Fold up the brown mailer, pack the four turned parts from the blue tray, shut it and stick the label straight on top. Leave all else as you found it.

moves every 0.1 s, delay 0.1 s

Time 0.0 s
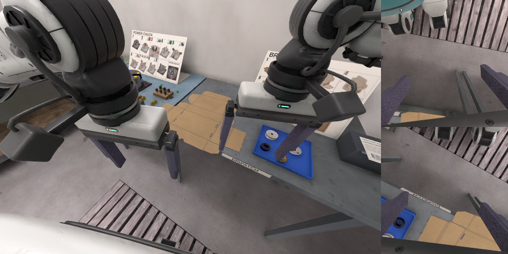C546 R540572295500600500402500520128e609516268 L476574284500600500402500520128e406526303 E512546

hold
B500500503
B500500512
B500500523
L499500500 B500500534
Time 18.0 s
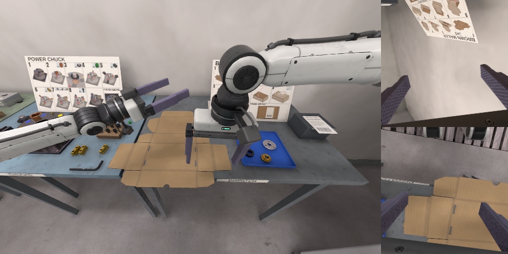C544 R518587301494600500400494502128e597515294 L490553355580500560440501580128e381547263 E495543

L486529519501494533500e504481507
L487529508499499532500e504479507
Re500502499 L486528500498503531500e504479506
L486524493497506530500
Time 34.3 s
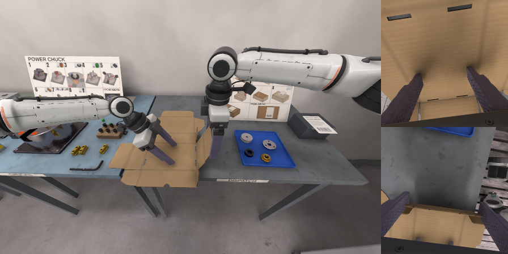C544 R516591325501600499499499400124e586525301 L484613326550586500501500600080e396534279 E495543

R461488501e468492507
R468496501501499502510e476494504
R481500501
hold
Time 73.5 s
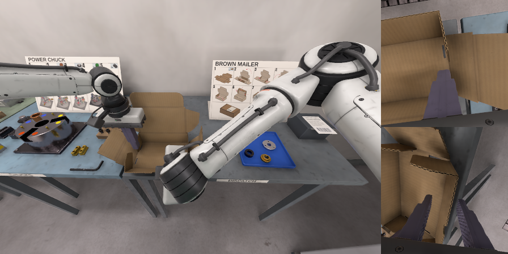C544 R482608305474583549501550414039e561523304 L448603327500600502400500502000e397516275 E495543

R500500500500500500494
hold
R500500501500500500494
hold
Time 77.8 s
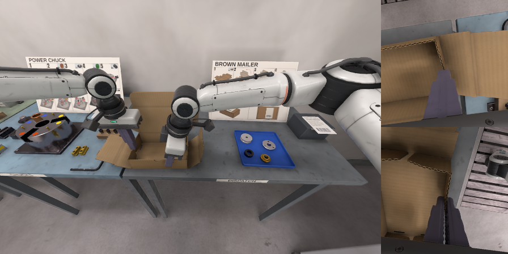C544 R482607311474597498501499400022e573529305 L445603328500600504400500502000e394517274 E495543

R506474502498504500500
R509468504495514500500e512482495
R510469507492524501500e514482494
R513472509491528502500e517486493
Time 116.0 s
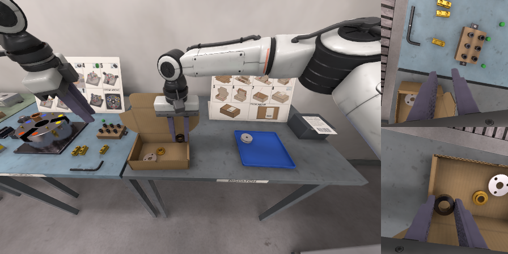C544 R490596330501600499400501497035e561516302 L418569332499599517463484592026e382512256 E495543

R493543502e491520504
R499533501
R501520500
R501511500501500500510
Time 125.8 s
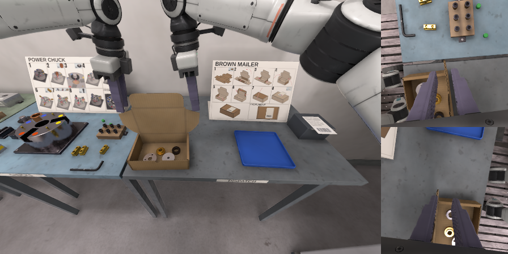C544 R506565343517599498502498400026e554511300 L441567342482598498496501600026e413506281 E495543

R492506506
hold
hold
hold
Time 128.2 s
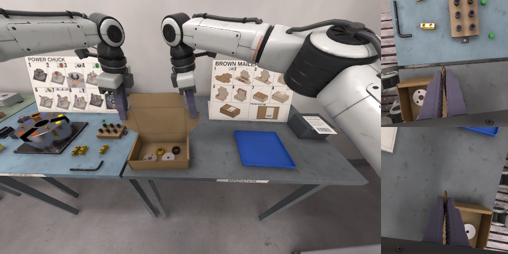C544 R505578345517599498504498400005e555518303 L439578343483598496496503600002e410511282 E495543

hold
hold
L500500499500501500497
hold
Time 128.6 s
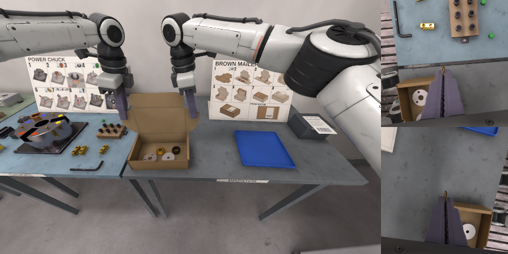C544 R505578345517599498504498400002e555518303 L439578343483598497497503600002e410511281 E495543

R500500500500500500504 L500500500
L500500500499500500504
hold
hold
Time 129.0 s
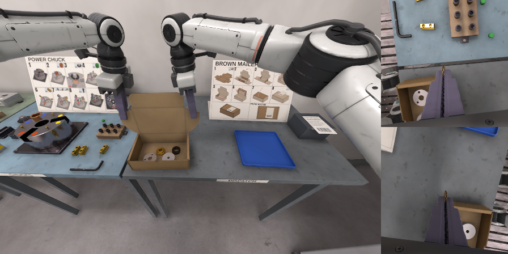C544 R505578345517599498504498400002e555518303 L439578343483598497497503600002e410511281 E495543

hold
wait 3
R500500496502511500500 L501500496501489500500
R500500491503521500500e506494499 L501500491503479500500
R499500490504524500500 L502500489504476500500
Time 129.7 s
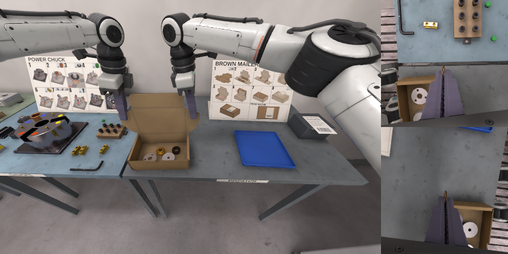C544 R506578343517599498492499400002e556518303 L439578341483598496486501599002e410511281 E495543

R498501490504524500500 L502500489504475499500
R497501490503524501500 L503501490503475499500
R497501490503525501500 L504501491503476498500e495495495
R496502490504525502500 L505501491504476498500e495494494
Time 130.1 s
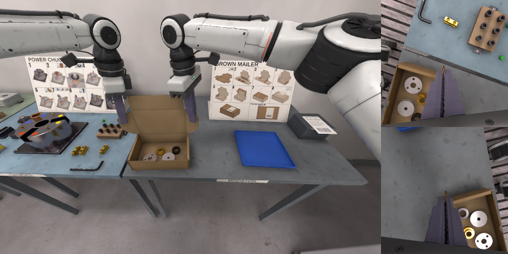C544 R504579338515599498452505412002e559516302 L440579336485599497447495585002e406509278 E495543

R496502491504524502500 L505501492504475498500e494496494
R495502491503524502500 L505501492504475497500e493497494
R494502492503525503500 L506501493504476497500e494496494
R494502492504525503500 L507502493504476497500e494497494
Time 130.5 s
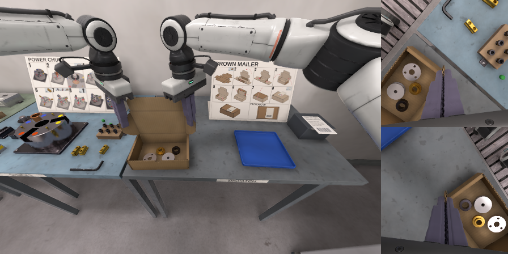C544 R502579334511599499423508437002e563514302 L443579332489599498419492559002e403507275 E495543

R493502493504524504500 L507502494504476496500e493497494
R493502494503524504500 L507502495504476496500
R492502495503524505500 L507502495504476496500
R492503495504523505500e506495498 L508502496504476495500
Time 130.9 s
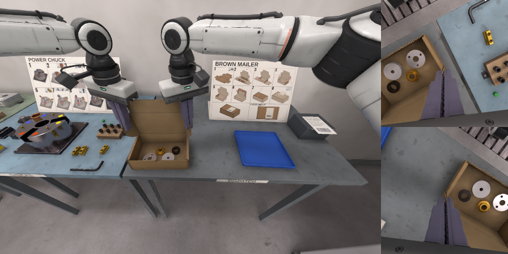C544 R500580332506600502406506465002e565513302 L446580330494600501405494529002e401506273 E495543

R492503495504523505500e506493497 L508502496505476495500
R492505494507522506500 L507504495508478494500
R494507492512518506500 L506506493512482495500
R497511490517510504500 L502510491518490498500e481494477
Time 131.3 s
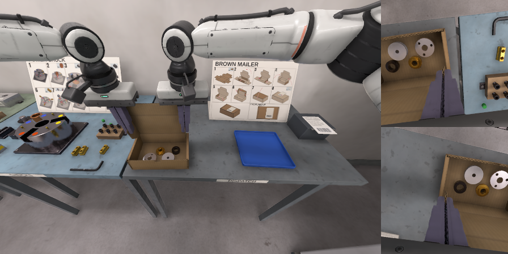C544 R497582329500599512400500499002e568511300 L449582328500599511400501495002e396505269 E495543

R500514488521502501500 L500513489522497500500
R502516487523498499500 L499515488523502502500
R502515489521497499500 L499514489520503503500
R501510493512498499500 L500508493512502502500e492508496
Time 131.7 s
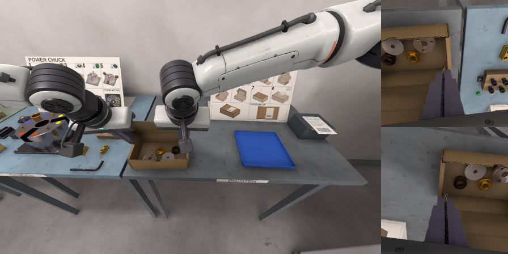C544 R497587324498590544400498501002e570504298 L449588323500589545400503493002e388504259 E495543

R500504498503499500500
hold
R500501500
R500501500500500500518
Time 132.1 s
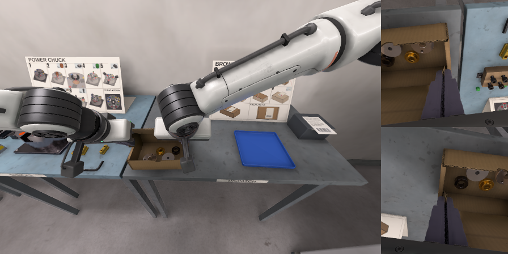C544 R497589323498587550400498500002e568503297 L449589322499586551400503494002e385506258 E495543

hold
hold
hold
hold
hold
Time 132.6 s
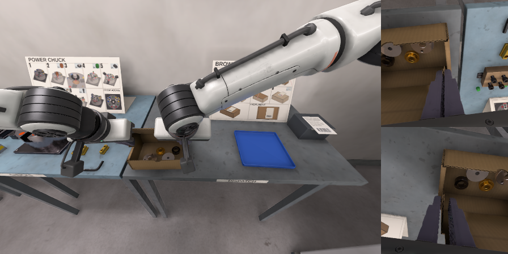C544 R497589323498587550400498500020e568503297 L449589322500587550400503494002e385506258 E495543

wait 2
R500499500
R501495498500498499500
R502489495500497498500
R501482491e502487492
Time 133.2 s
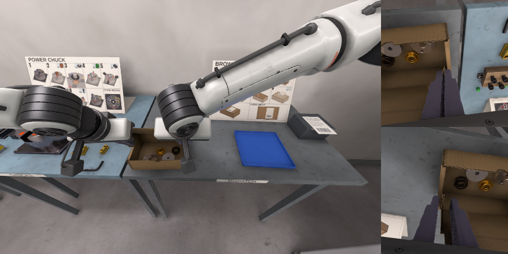C544 R497588322498587550400499498020e568502296 L449589322500587550400503494002e385506258 E495543

R501477488500500501506
R505484491499501507500
R509494497498503515500
R510498500497504524500
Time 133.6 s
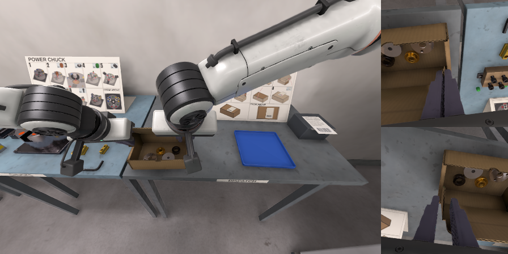C544 R499580319492587549400492498026e578500294 L449589322499587550400503495002e386506258 E495543

R510498499495505530500
R510497499492505533500e575536479
R508495499490504533500
R507494499487504532500
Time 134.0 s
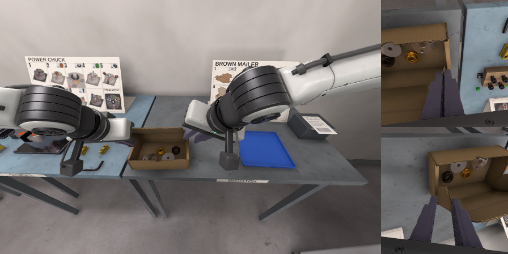C544 R503579318456579543415448508026e610515285 L449589322500587550400503494002e385506257 E495543

R505492499485503531500
R503491499484501530500
R502490500483500529500
R501490501484499526500
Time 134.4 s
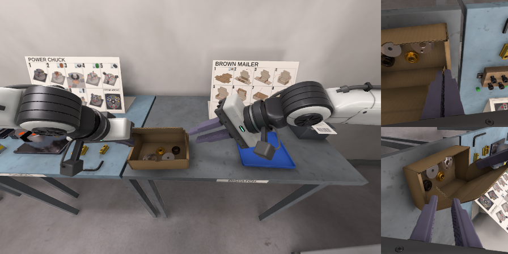C544 R505575317424559528447419527026e627532271 L449589322499587550400503494002e385506258 E495543

R500491501484498523500e510533487 Le500499500
R498492500483497522500e505537492
R498492499482496522500
R497491499481494523500
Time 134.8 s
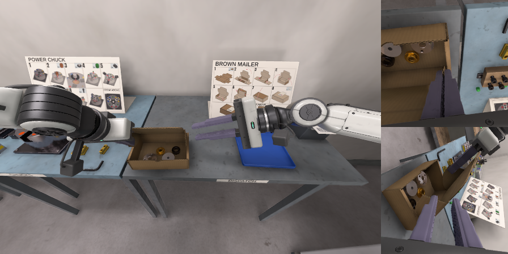C544 R505571318407534514476416548026e630546267 L449589322499587550400503494002e385506257 E495543

R494491498479491524500e489541506
R492493498479490523500e483547508
R491495499482491518500e481542508
R490497499487493512500e482531508
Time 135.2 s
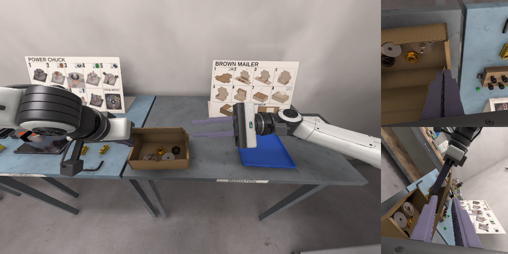C544 R503568318400506497494428569026e626560269 L449589322499587550400503494002e385506257 E495543

R489499498494497506500e488519505
R488500498e492510504
R485500498500500500500e491510505
R482499499e488512506
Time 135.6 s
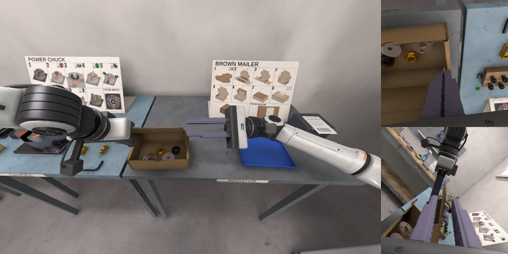C544 R498567317401494491497436576026e620570271 L449589322499587550400503494002e385506258 E495543

R480499498e487513506
R483499498500500500491e488511505
R490500500
hold
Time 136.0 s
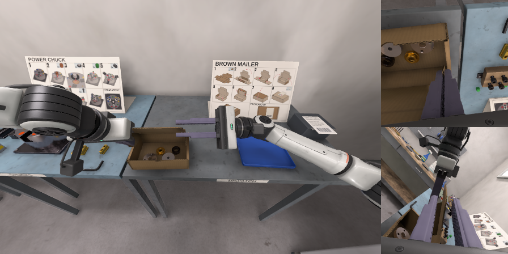C544 R490567316401493491497436577026e614575274 L449589322499587550400503494002e386506258 E495543

R500500500
hold
R500500500500500500492
hold
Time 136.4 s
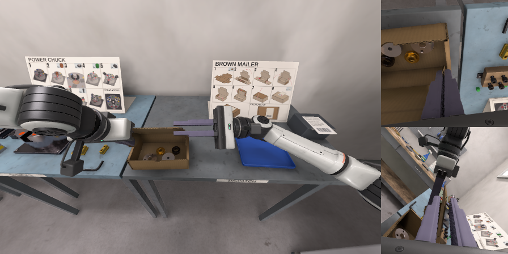C544 R489567317401494491497436577017e614575274 L449589322499587550400503494002e386506258 E495543

R500500500500500500497
hold
R500500500500500500497
hold
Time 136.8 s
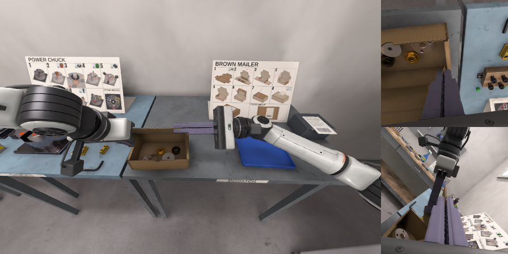C544 R489567317401493491497436577002e614576274 L449589322499587550400502494002e386506258 E495543

hold
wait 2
L500500500500500500518
hold
hold
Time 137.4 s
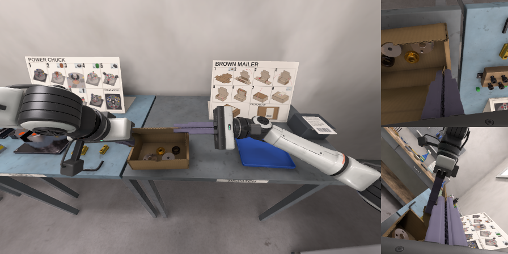C544 R489567317401493491498436577002e614576274 L449589322499587550400502494002e386506258 E495543

R500500499
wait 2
L500499500
L499494498500502501500
L499488494500503502500
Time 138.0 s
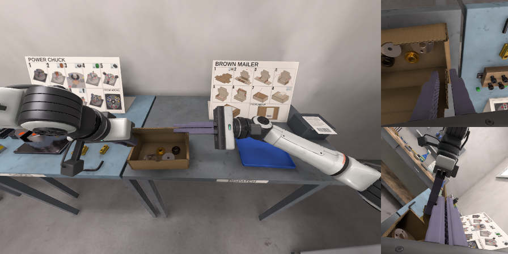C544 R489567317401493491498436577002e614576274 L449589322499587550400502495020e385506257 E495543

L500481489
L498477487500501501500
L487482491500501501500
R500501499503499499500 L479487497498504503500
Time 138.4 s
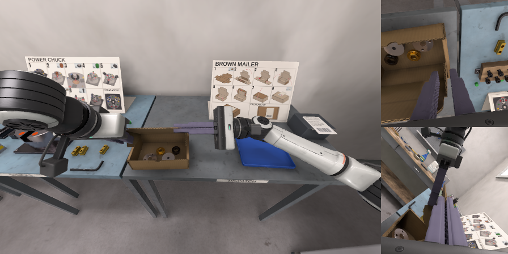C544 R489567317401493491498436577002e614576274 L448580317499586550400500498020e382504250 E495543

R500504496515499500500e495513495 L481484503492514507500
R500508493528500500500e491523490 L491478506487523511500
R500510493533500500500 L505477507486527512500
R500511495533499500500 L516481507486528511540
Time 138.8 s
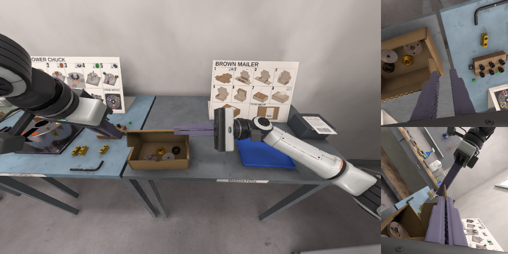C544 R490568315401494490498420560002e612581271 L441573318500591540402492518020e381503248 E495543

R500511497534500500500 L524489506486529509540e528486529
R500512497534500501500 L528495504486530507540e530491530
R500512499534500501500 L529497503487530505539e530497530
R500512501533500500500 L529498503487530504500e530501530
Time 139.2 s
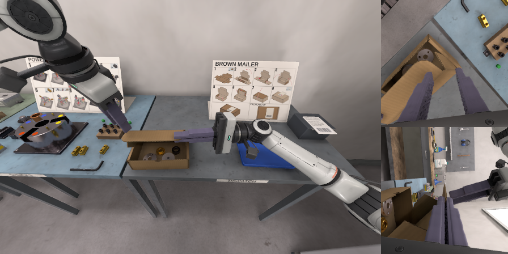C544 R490574313401499488500400507002e609587269 L453567321500599517425489565060e396498263 E495543

R500511503533500500500 L529498503487530502500e531504530
R500511504534501501500 L529499503487530500500e532508529
R500511505534501501500 L528502503487530499500e533512528
R500510505530501501500 L527506503488529498500e533515527
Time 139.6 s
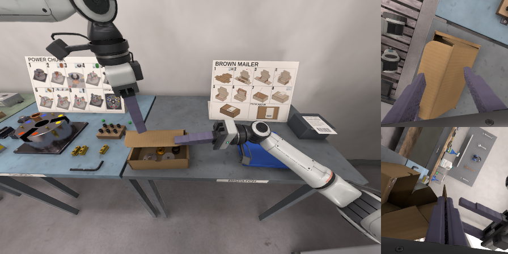C544 R490578314401503488501407463002e607590267 L464566322501600498458502591069e407500274 E495543

R500506503518501500500 L523513502489524497500e527517522
L519520501492519497500e520518517
L515525501496510498500e513515512
L512525501e507511507
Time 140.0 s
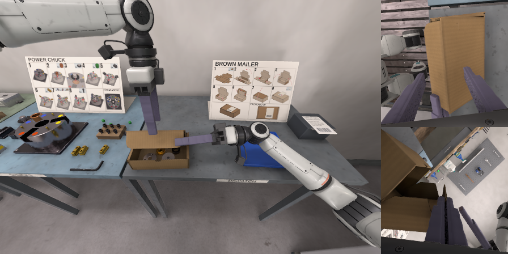C544 R489581315401506490502421439002e605592266 L475572323501598481495519598069e420507284 E495543

L507520501e502509504
L502514500501500500495e499506502
R500500501 L500508500e498502500
L499504500
